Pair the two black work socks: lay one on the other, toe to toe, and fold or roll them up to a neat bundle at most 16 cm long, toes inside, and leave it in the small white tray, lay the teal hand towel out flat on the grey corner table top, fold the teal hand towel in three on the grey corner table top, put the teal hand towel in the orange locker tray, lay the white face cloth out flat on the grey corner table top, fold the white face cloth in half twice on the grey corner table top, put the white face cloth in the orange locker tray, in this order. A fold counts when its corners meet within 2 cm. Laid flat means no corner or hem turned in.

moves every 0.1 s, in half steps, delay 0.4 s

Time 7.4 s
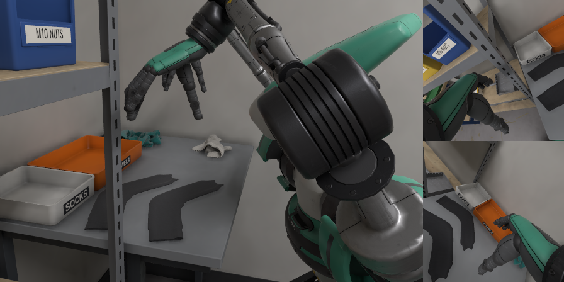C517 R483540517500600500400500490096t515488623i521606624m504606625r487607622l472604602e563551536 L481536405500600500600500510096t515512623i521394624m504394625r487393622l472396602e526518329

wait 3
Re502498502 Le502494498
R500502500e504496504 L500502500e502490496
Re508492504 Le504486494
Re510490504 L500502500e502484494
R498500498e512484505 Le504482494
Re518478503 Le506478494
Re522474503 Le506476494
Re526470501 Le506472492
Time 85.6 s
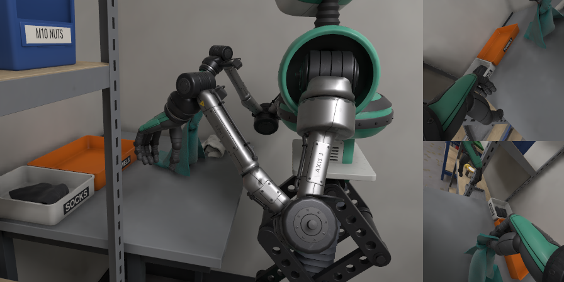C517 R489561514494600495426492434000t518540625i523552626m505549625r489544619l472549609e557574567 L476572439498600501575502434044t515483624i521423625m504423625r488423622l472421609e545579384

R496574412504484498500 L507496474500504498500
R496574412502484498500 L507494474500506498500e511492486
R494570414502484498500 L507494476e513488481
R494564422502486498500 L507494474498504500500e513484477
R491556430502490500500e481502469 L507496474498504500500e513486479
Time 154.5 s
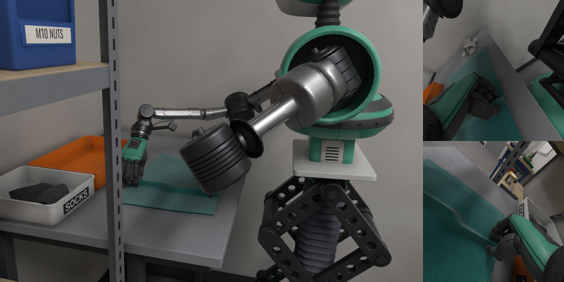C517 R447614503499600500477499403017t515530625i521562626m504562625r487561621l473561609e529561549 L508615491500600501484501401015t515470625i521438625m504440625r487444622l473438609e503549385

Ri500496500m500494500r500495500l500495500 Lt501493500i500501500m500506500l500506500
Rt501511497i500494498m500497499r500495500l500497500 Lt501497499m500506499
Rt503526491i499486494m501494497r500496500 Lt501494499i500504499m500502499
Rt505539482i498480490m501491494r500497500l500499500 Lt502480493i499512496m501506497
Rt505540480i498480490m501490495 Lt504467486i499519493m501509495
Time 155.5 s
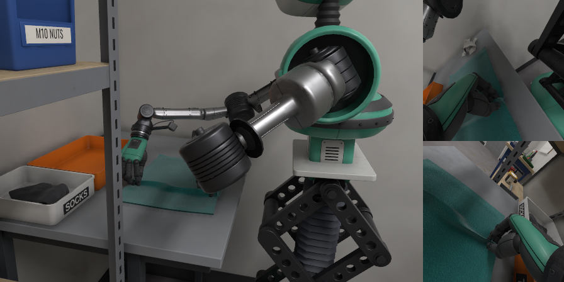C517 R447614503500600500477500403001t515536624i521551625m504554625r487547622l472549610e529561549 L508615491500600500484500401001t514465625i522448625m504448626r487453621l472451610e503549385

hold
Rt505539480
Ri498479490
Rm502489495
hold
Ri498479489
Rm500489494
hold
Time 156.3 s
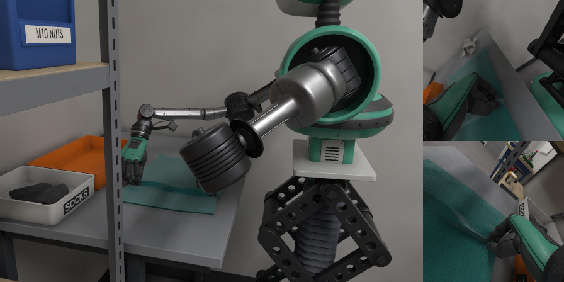C517 R447614503500600500477500403001t515536625i521551626m503553625r487547622l473549610e529561549 L508615491500600500484500401000t514463625i522448625m504448626r487453621l472451610e503549385

hold
hold
hold
hold
hold
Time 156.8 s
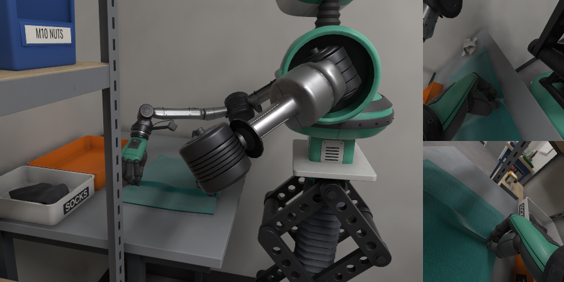C517 R447614503500600500477500403001t515536625i521551626m503553625r487547622l473549610e529561549 L508615491500600500484500401000t514463625i522448625m504448626r487453621l472451610e503549385

R502486506 L500484502e492488502
R502462510 L502458508
R501442516 L501438516m500512493
R503436522 L505432524i497520490
R508430540 L510428539
R512428555 L513426557t507461479m504512494
R515436573 L515436573i498521490
R516446583 L516448583500500500500
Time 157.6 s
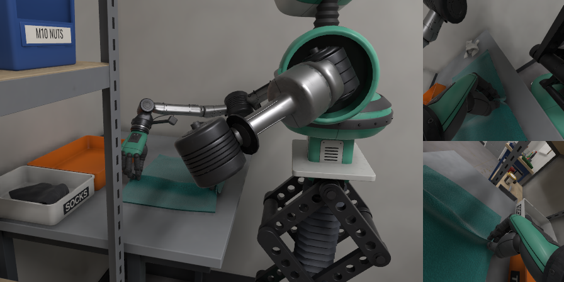C517 R447608505500600500477500403001t515536625i521551626m503553625r487547622l473549610e529561552 L508608492500600500484500401000t514462625i522448625m503448626r487453621l472451610e501547386

R518456591 L518458589
R518460591 L520462589e476494595
R520464593 L518466591e482490595
R518466587 L518468585502500500500e488490590
R511478557 L512480555
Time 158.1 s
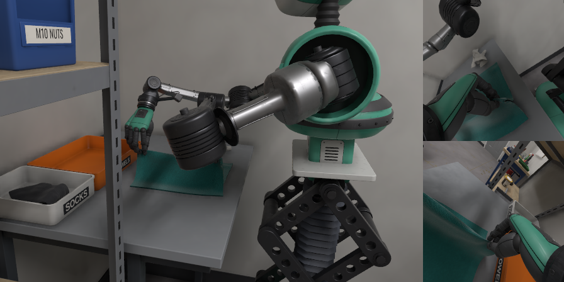C517 R450591519500600500477500403001t515536625i521551626m503553625r487547622l473549610e532557563 L511591507500600499484500401000t514462625i521448626m507448626r487453621l472451610e494545400

L505492520
R500498500 L500498500
hold
Lm498513493
hold
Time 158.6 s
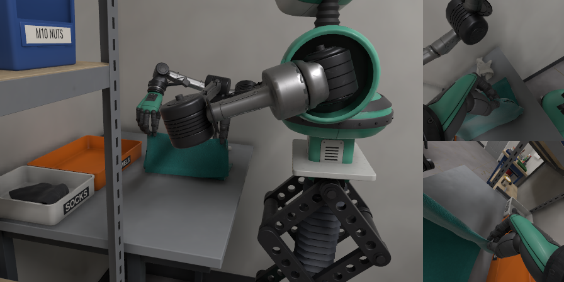C517 R455583540500600500477500403001t515536625i521551626m503553625r487547622l473549610e537553573 L516584528500600499483499401000t514462625i521448626m507448626r487453621l472451610e490543422

hold
R502500500 L500500502t507460479i498522490m501514493
R502500500
hold
Li497522489
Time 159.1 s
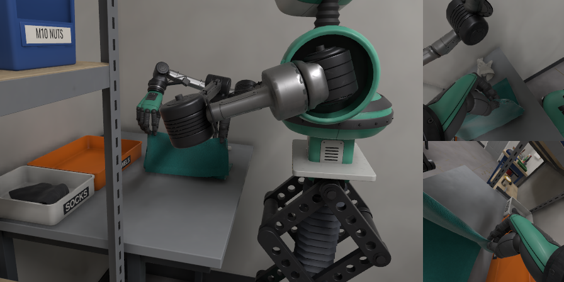C517 R455582540500600500477500403001t515536625i521551626m503553625r487547622l473549610e537553573 L516583528500600500484500401000t513462625i521448626m504448626r487453621l472451610e490543422

hold
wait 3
R509514532 L511512531
R517530565 L519528561
R520544583 L522542577
R520548579 L521550575
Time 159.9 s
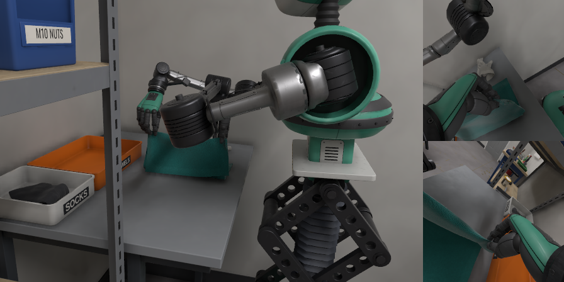C517 R455582541500600500477500403001t515536625i521551626m503553625r487547622l473549610e537553573 L516583528500600500484500401000t513462625i522449626m503448626r487453621l472451610e490543423

R517556571 L517558569
R515562561 L515562561502500500500
R510562545510500496500 L512562547512500499500
R508558534522500495500 L508560534522498497500
R505554524530500495500 L505560524528498495500
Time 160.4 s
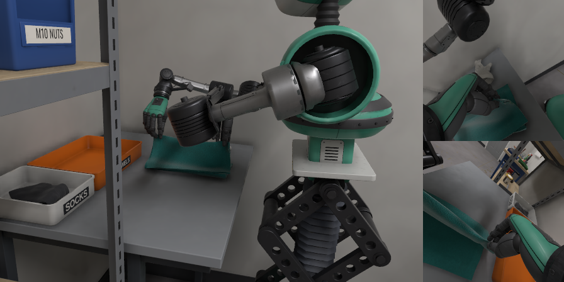C517 R459590555500600500477500403001t515536625i521551626m503553625r487547622l473549610e542554577 L520591541500600499483499401000t513462625i522449626m503448626r487453621l472451610e493547436

R505550518530498495500 L503554518530500495500
R502530508520498497500e498496500 L502536508520500497500
R502510502508500498500 Lt507460479
R500500502 L500504500
Lm502515493
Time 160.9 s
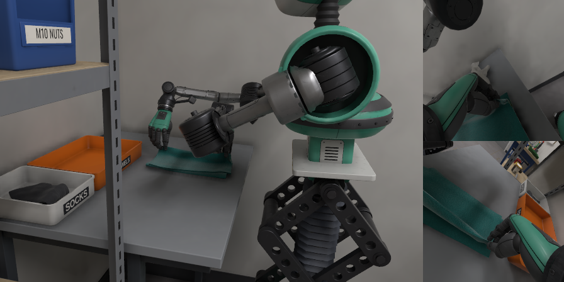C517 R461605567503599512477512403001t515536625i521551626m503553625r487547622l473549610e544556577 L523606553503599511484511402000t513462625i522449626m503448626r487453621l472451610e499556442

hold
hold
Lt508460479
R500498498
R498498498
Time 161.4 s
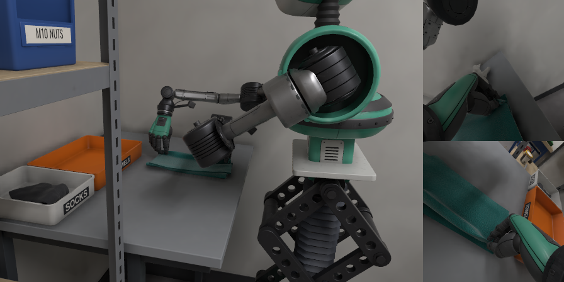C517 R462610568504598521478521405001t515536625i521551626m503553625r487547622l473549610e543555577 L523610555504598520484520403000t513461625i522449626m503448626r487453621l472451610e501560439

hold
hold
hold
hold
R498472490486500503500 L497476482486500501500
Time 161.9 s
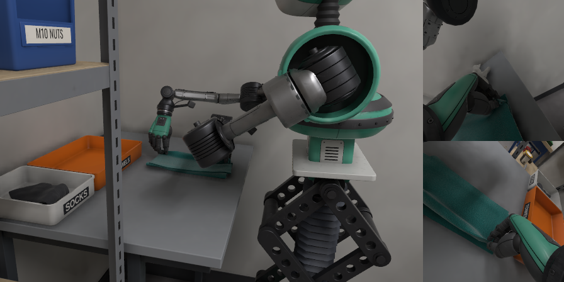C517 R461609568504598521478521405001t515536625i521551626m503553625r487547622l473549610e543555577 L523610555504598520484521403000t512461625i522449626m501448627r487453621l472451610e501560439

R495446480472500507500 L492448466474500505500e470452505
R491430470470500507500 L488430453470500507500e462440500
R490432459476500503500 L486430447474500505500e466446488
R485432443486500501500 L485430435e470458465
R481432431494500502500 L483430427
R482444421 L482442419498500500500
R484454421 L482452419
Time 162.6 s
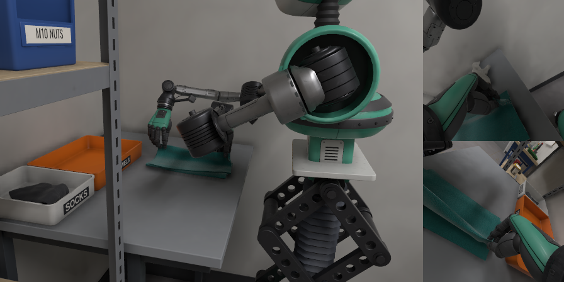C517 R460601564501600506477507403001t515536625i521551626m503553625r487547622l473549610e544555578 L521602549501600507484507402000t512461625i522449626m501448627r487453621l472451610e497553439

R485468433 L485466433
R488476451 L488476451
R495486476 L495488474
R500498500 L500496498
R508514536 L508512534
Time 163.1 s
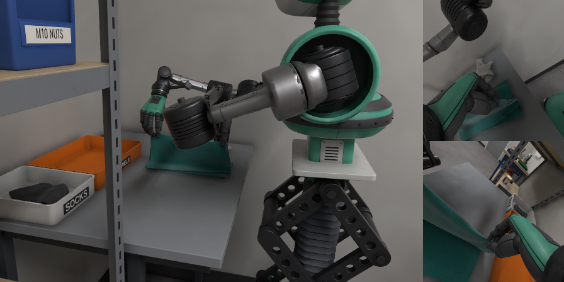C517 R456586547500600500477500403001t515536625i521551626m503553625r487547622l473549610e539553575 L517587531500600501484501401000t512461625i522449626m501448627r487453622l472451610e491545425

R515528567 L515526565498500500500
R520540581 L518540579
R520548579 L520548579
R519556571 L517556571
R515560561502500498500 L515560563504500500500e523522557
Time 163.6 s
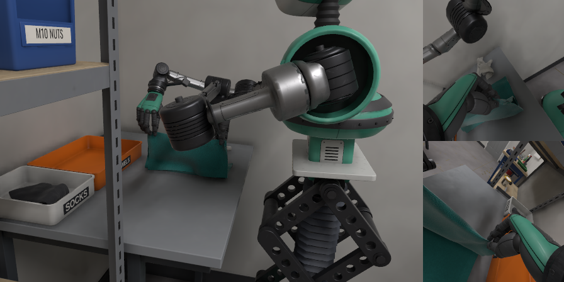C517 R455583543500600500477500403001t515536625i521551626m503553625r487547622l473549610e537553573 L516585527500600500484500401000t512461625i522449626m501448627r487453622l472451610e490544421

R512562547510500496500 L512562547512500499500e523530527
R508558534522500495500 L508560534522500497500e522540499
R505554524528500495500 L505560524528500495500
R505550516528500495500 L503556516530500493500
R504532510520500497500 L502536508520498495500
